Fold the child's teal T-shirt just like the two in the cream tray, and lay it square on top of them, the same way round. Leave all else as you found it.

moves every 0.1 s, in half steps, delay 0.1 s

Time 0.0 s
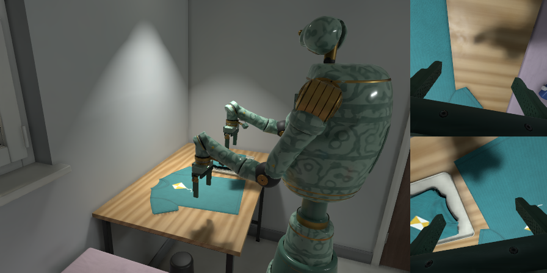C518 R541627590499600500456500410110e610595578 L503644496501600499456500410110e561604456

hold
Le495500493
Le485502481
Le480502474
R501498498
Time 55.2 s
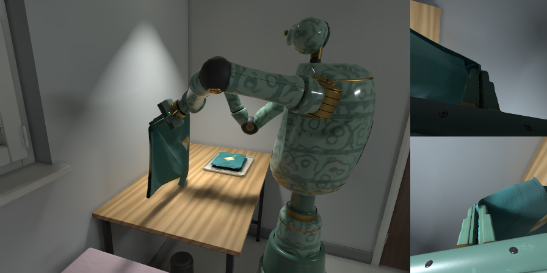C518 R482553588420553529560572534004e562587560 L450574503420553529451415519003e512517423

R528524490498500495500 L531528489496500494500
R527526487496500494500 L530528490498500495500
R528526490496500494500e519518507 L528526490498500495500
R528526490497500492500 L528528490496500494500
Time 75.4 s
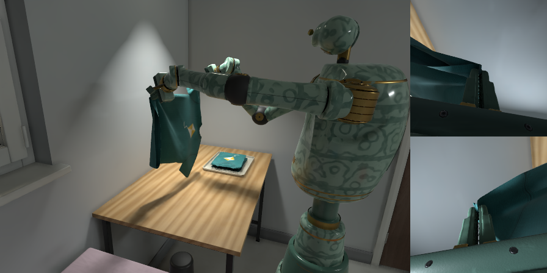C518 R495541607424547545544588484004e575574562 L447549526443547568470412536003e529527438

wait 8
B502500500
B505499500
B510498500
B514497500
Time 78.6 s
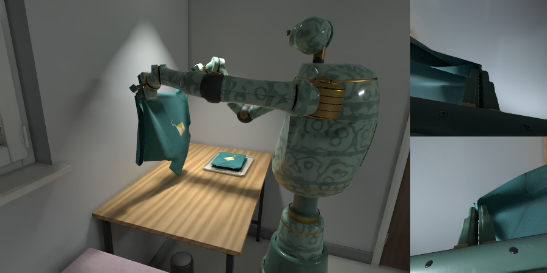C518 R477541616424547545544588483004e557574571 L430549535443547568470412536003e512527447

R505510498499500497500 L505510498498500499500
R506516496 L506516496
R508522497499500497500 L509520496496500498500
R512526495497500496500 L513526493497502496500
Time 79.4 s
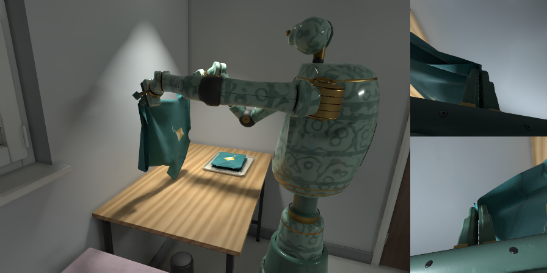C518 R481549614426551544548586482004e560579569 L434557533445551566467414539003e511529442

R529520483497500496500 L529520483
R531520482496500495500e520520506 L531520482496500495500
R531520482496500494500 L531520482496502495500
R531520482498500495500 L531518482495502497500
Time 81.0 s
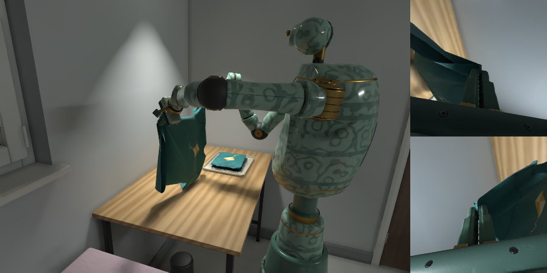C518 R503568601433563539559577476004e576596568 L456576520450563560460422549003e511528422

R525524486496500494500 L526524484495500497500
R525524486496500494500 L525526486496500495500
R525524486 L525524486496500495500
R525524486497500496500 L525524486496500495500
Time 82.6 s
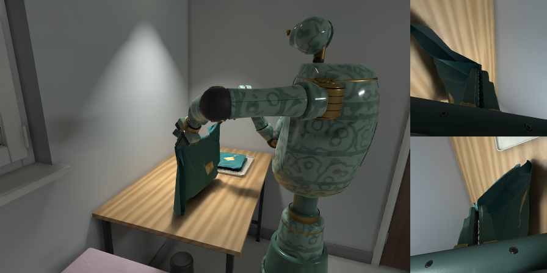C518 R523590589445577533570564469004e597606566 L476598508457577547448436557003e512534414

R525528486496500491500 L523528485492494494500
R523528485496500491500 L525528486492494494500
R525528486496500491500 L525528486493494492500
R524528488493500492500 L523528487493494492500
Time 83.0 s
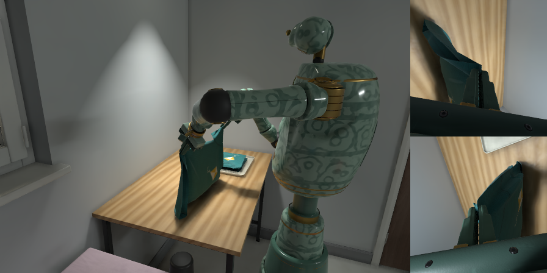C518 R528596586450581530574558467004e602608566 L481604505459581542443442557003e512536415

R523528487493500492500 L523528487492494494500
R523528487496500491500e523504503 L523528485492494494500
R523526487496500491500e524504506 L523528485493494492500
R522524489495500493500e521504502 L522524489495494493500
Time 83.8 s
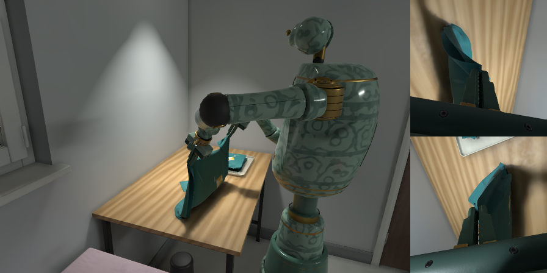C518 R537607581459588524580547463004e611610565 L489614500464588531433453557003e512539416

hold
L501498498
hold
hold
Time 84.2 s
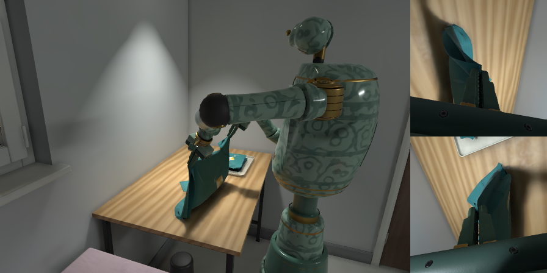C518 R537607581459588524580547463004e611610564 L490615500464588530433453557003e512539417

R500498500
hold
hold
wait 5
R504502497 L504502497
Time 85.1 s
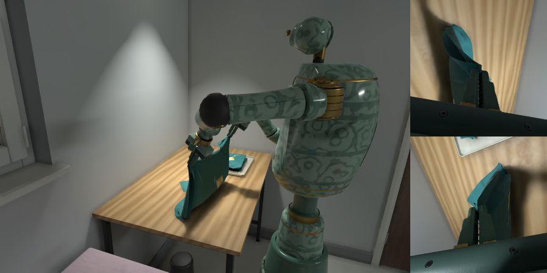C518 R537607581459588524580547463004e611610564 L490615500464588530433453557003e512539417

R507504495499502497500 L505504494499500497500
R512506490499504497500 L510506489e500494500
R514508489497506496500 L514508487497500496500e501496494
R519512485497508496500 L519510485496500495500e501500494
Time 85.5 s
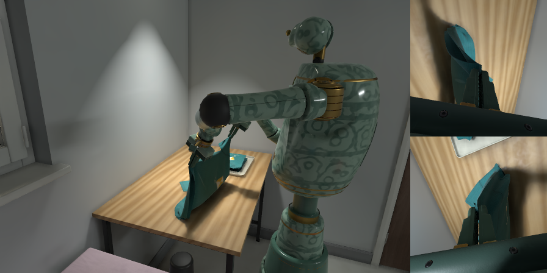C518 R539608580461589524580546461004e612610564 L491616499465589530432454557003e512539416

R520512483497508496500 L523514482496500495500e502504492
R521514481496508495500 L521516481496500495500e502504492
R521516481496508495500 L521516481496500495500e502504492
R521518481496508495500 L520516483496500495500
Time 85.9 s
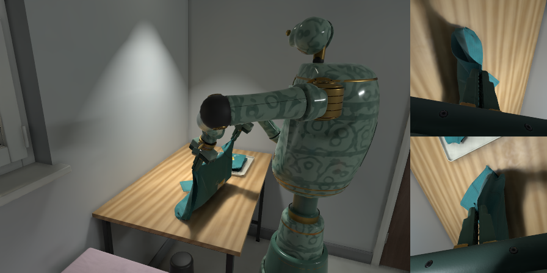C518 R543611576465591524579542456004e615610564 L495619495468591527431458559003e512540415

R522518484496508495500 L522516484496500495500
R521518486496508494500 L520518483496500495500
R521518486496508494500 L522518484496500495500
R521518486497510496500e518502469 L521520486496500495500
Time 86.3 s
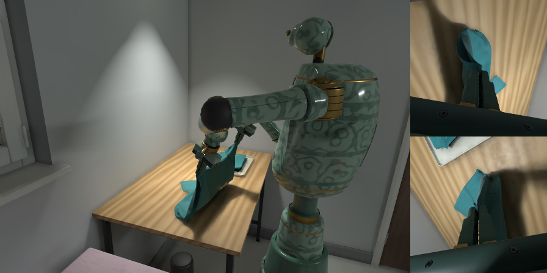C518 R546615573469592523578539451004e619611562 L499622492470592525430461560003e513541413

R521520486497510496500e518504453 L520520488496500495500
R519520485496508495500e517504455 L520518488496500494500
R518520487496508494500e514502460 L520520488496498494500
R518520491496508494500e514500460 L519520489496494494500
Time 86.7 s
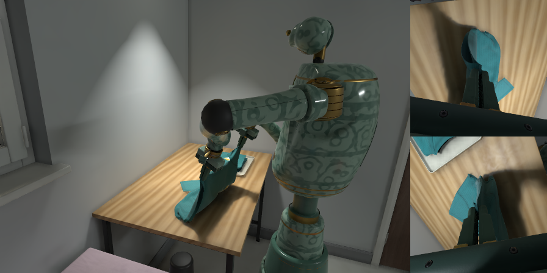C518 R551619570474594523575534444004e623612555 L504627489474594522428466561003e513543413

R519522489496508495500e516500461 L519522489496492495500
R519522489496508495500e517500462 L517522489496490495500
R519522489496508495500e514498464 L517522489495490493500
R518524491494506495500e515498474 L516522490495492493500
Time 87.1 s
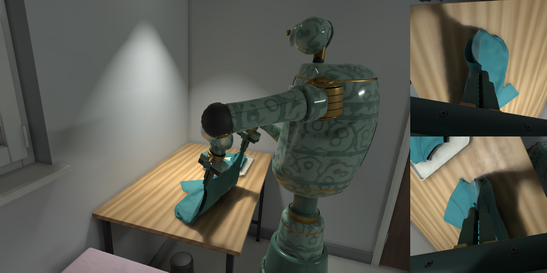C518 R554623568478595521573530439004e626612547 L507631487476595519424469558003e513545413

R517526489494508495500e516498481 L516524490495492493500
R516524490496508495500 L516524490496490494500
R516524490496506495500 L518524491496490494500
R515522492496506495500e514498498 L515522492496492495500
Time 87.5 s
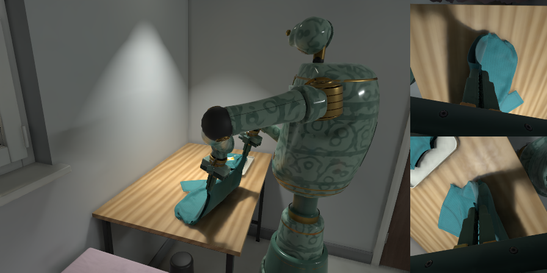C518 R558629566483597519571525434004e629611542 L510636485479597514419475553003e513548415

R512518495496506495500e512498506 L511518492497494496500
R508514497e510498507 L507514495497496496500
R506510496498502499500 L506510496499496497500
R504504497498502499500
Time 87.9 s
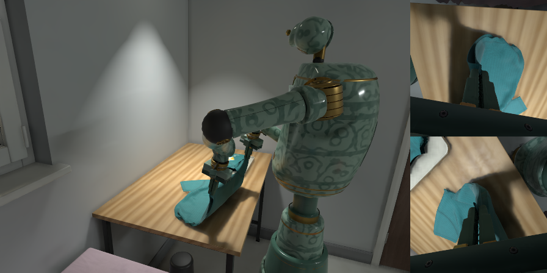C518 R560633565486598517569522431004e632611542 L513640484482598511416479550003e514550416

hold
L500500500
R500500500
hold
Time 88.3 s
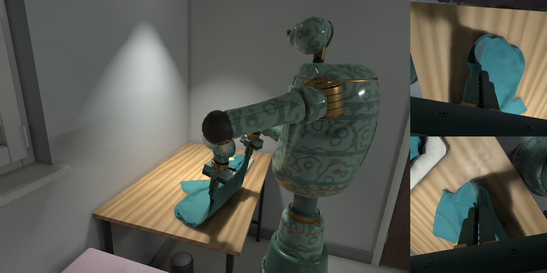C518 R560633565487598516569521430004e632611542 L513641484482598511416479549003e514551416

hold
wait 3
R501500498500498500500 L505502498
R502502496500496500500 L509508496498498499500
R505502496500496500500 L513514493
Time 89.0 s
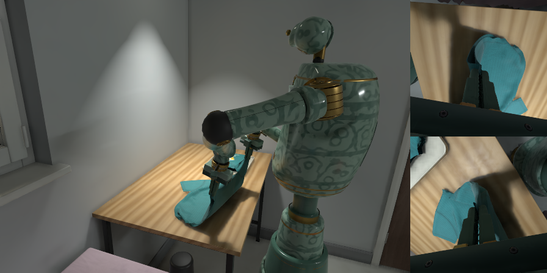C518 R560633564487598516569521431004e632611542 L514641483482598511416479549003e514551416

R506502496500494500500 L515520492500498500500
R507504495500492500500 L521526490500496500500
R509506491498490499500 L523528490
R511506492498490499500 L524528488499496497500
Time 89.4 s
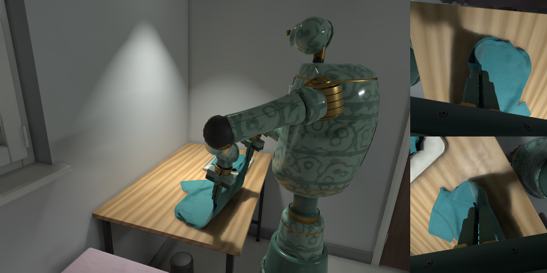C518 R561634563486598515573521435004e634610542 L517646482482598510414479547003e515554416

R511506492498490499500 L524528488501496498500
R511508492500490500500 L524528488501494498500
R512508490500490500500 L522528489
R514508491498490499500 L522526489498496499500
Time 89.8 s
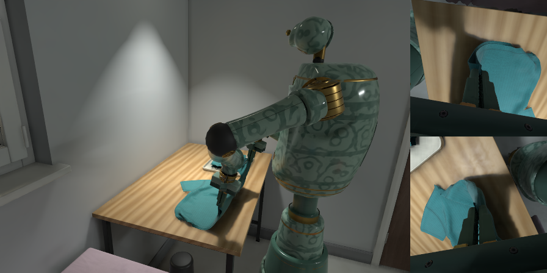C518 R563636562485598513577520439004e638609541 L521651480483598510413480545003e516559415

R514508491498490499500 L521524490498496499500
R513510493500490500500 L521524490500494500500
R514510491500490500500 L519524489
R514510491498490499500 L519522489500496500500
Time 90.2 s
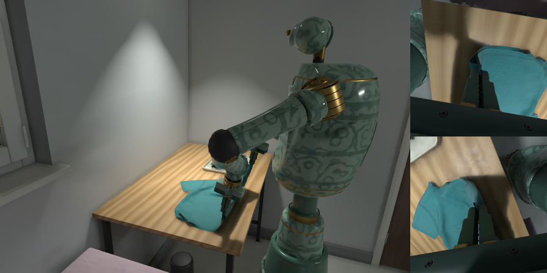C518 R566638560485598512582519446004e642608540 L526658477483598508411481542003e518563415

R515510492498490499500 L518520491499496497500
R515512492498490499500 L517518493499494497500
R515512492500490500500 L515518492
R515512492500490500500 L515516492500496500500
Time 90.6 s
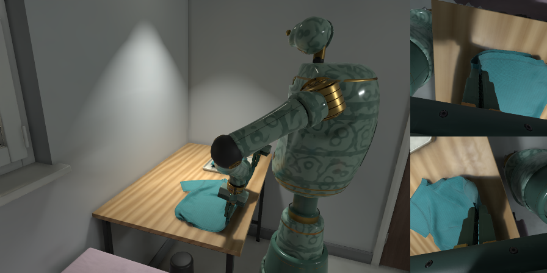C518 R569640558484598510586518452004e646607539 L530662475483598508410482539003e520567414

R516512490498490499500 L515516492500496500500
R516512490498490499500 L514514491500496500500
R518512491500490500500e524490501 L513514493498496499500
R518512491500490500500 L513512493498494499500
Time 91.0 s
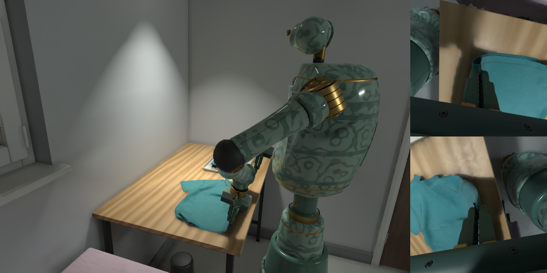C518 R572643557484598508589518457004e650605537 L532665474483598507409481537003e522570414

R518512491498490499500 L512510495
R517512493498490499500 L511508497501496498500e501504503
R518514491500488500500 L509510496
R518514491502486501500 L509508496
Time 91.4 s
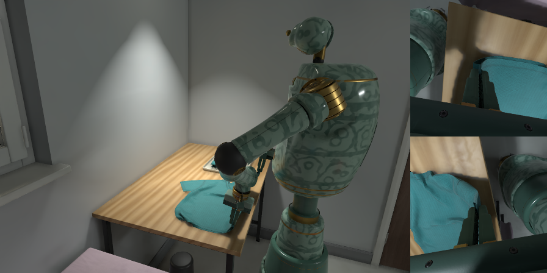C518 R576646555484598506591517464004e655603538 L535667473483598506408482535003e523572414

R521514490503484499500 L509506496
R522516491503484499500 L508504497
R524518492503484499500 L508504497
R524518492503486499500 L508504497
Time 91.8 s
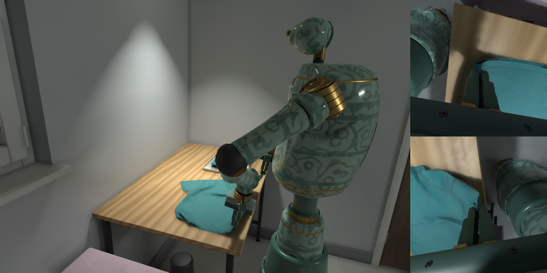C518 R580649553483598506595518475004e660600537 L536669472484598506408483534003e523573414

R525518490503486499500 L506504496
R525518490503484499500 L505504498
R524518492501484498500 L505506498
R521520495501484498500 L505506498
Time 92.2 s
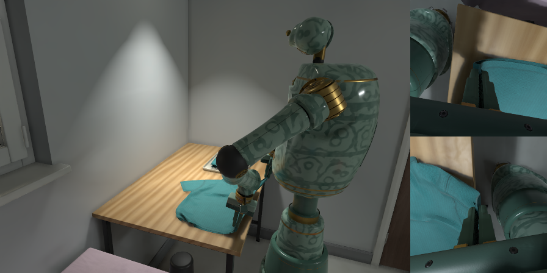C518 R585653551483598506598517486004e666596537 L538670471484598506408483534003e524574413

R519522494503484499500 L505506498
R517522493503484499500 L505504498
R517522493503482499500 L505506498
R516522495503482499500 L505506498
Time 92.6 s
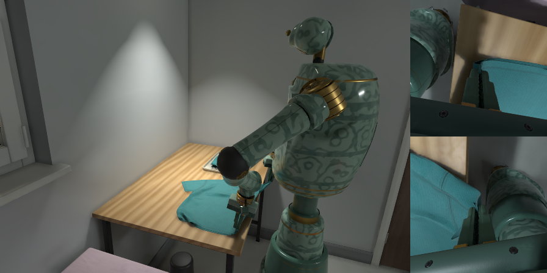C518 R589658549484598506599516498004e670594538 L539671471484598506408483534003e525575414

R513524496503482499500 L505506498
R513526496503482499500 L505506498
R513526496503482499500 L505506498
R511524497503484499500 L503506499
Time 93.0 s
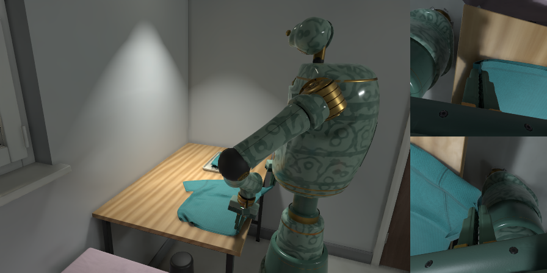C518 R592663549483598506598516511004e672592541 L540673471484598506408483534003e525576414

R508520497503488499500 L503504499
R505514498503490499500 L503504499
R505510498
R503504499500496500500
